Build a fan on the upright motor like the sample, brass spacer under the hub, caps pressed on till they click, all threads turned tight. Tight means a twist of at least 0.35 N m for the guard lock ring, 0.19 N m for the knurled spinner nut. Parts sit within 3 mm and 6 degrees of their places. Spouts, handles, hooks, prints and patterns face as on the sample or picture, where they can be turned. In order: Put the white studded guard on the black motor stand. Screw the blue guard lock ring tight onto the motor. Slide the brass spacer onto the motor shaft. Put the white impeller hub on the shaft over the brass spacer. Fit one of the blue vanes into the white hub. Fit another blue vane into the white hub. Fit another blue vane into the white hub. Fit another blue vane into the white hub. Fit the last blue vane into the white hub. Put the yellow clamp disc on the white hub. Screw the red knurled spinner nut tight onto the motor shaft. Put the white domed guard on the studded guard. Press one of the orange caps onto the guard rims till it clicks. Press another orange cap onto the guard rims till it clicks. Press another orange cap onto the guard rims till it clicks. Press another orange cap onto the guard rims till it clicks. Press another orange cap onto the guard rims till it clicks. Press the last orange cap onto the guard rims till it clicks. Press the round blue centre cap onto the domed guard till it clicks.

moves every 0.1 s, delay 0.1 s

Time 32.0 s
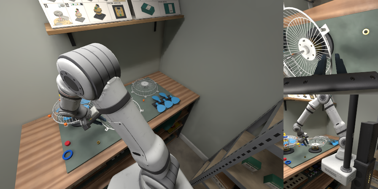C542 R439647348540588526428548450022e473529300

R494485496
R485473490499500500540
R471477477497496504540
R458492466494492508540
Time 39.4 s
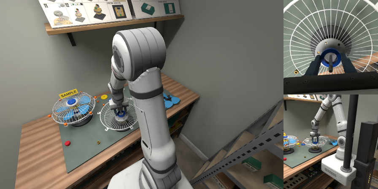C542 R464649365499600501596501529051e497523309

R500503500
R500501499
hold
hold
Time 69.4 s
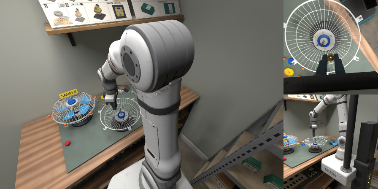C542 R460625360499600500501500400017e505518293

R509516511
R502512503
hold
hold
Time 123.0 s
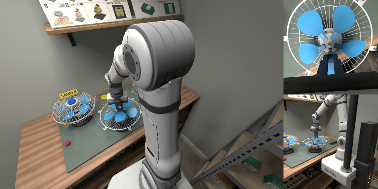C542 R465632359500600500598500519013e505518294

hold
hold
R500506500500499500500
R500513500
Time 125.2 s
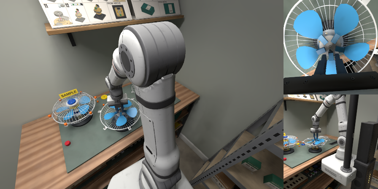C542 R464635362500600500598500518021e503519299

R479496563500513500540
R478501568500514500540
R476503568500514500540
R469509564500515500540
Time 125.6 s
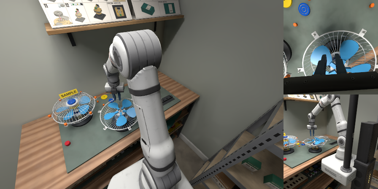C542 R456631386500600500600500500022e495526315

R462516558501515500540
R454524549501514500534
R449529541501513500500
R446532538501513501500
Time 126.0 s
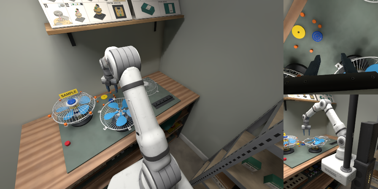C542 R441638411500600499598499479058e483543336

R446533537501513501500
R451533534500511500500
R458532528500509500500
R474529517501506501500
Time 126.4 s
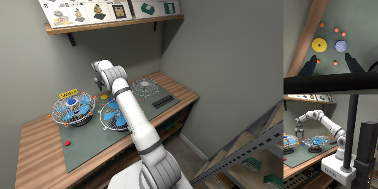C542 R419651427501600499592499461074e468570351

R489524506501503501500
R497512501
hold
hold
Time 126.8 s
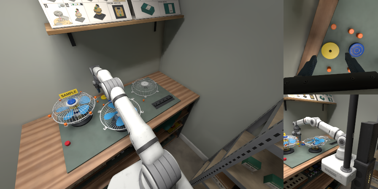C542 R412661431500600499590500456074e463586355

hold
hold
hold
R501508500
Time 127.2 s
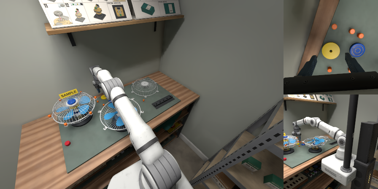C542 R412661431500600500590500456074e463585355

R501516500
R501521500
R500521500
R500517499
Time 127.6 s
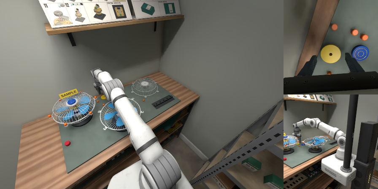C542 R413668431500600500590500456074e463587356

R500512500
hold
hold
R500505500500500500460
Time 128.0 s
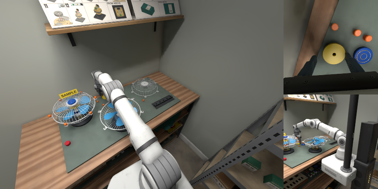C542 R412671432500600500590500456074e462590357

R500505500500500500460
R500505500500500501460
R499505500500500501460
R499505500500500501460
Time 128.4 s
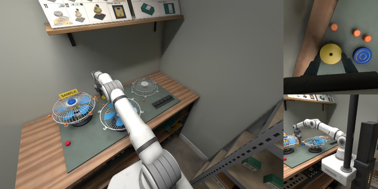C542 R413671432500600500590500456050e462590357

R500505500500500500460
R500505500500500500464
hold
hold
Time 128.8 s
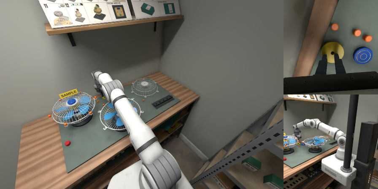C542 R412671432500600500590500456014e462589357

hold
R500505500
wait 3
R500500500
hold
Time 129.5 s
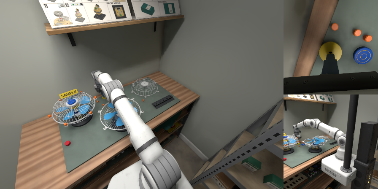C542 R412671432500600500590500456000e462589357

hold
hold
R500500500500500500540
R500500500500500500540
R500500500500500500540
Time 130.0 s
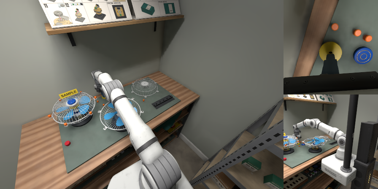C542 R413671431500600500590500456000e462589356

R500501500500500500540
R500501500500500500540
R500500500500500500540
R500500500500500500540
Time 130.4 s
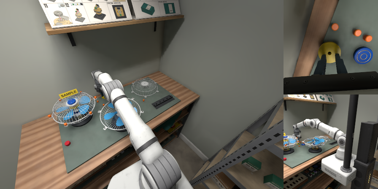C542 R413671432500600500590500456027e462589356

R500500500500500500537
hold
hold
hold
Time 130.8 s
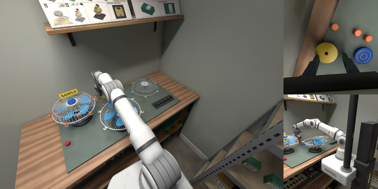C542 R413671432500600500590500456063e462589356

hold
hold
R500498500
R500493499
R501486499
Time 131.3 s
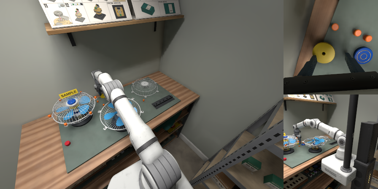C542 R413670432500600500590500456073e462589356

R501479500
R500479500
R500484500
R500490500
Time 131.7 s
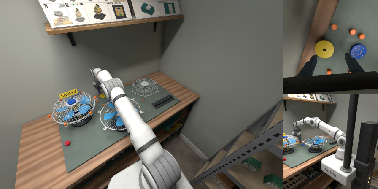C542 R413663431500600500590500456073e463586355

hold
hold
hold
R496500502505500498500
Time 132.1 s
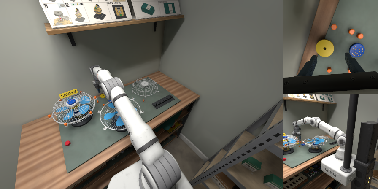C542 R413661432500600500590500456073e463585355

R492499505510500495500
R491499506511500495500
R492500506509500496500
R496500504506500497500
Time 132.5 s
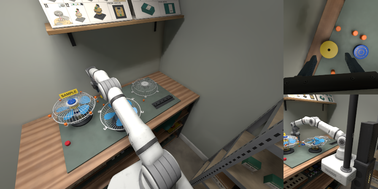C542 R410661434506599512590500456073e461584353

hold
hold
hold
R502507501
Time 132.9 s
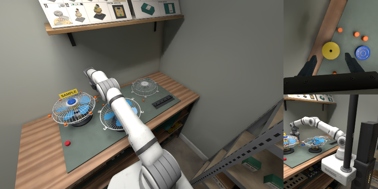C542 R409661434508598516590500456073e459584352

R502515502
R502521503
R502521503
R502517502
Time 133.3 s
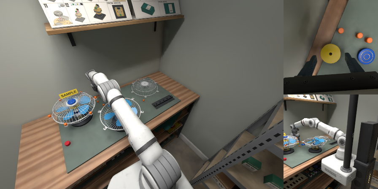C542 R410668435508598516590500456073e459587353

R501511502
R500505501
R500502500
hold
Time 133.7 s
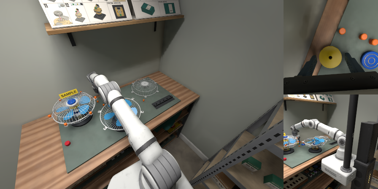C542 R410672436508598516590500456073e459590354

R500500500500500500460
R500500500499500500460
R500499499499500500460
R500499500500500500460
R500499500501500500490
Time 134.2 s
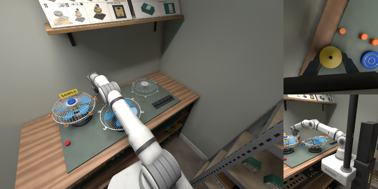C542 R410672436508599515590500456058e459591354

R500500500500500500490
R500499500500500500490
hold
hold
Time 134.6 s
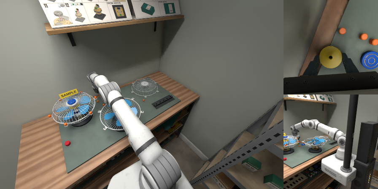C542 R410672436508599515590500456057e459591354

hold
hold
hold
R500490498
R500479495
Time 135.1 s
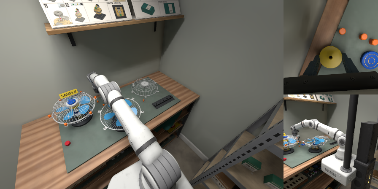C542 R410672436508598515590500456057e459591354

R505467487
R512461479
R521457471500501500500
R528457464
